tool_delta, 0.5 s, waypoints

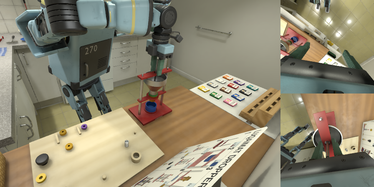R 86 258 564, 0 100 0, 58 0 -82, 30. L 106 139 889, 0 100 0, 49 0 87, 110. Base. Camera 488, 4 56 83, 100 -6 0

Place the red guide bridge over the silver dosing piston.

R500500502500500500518 L500500500 B500500500
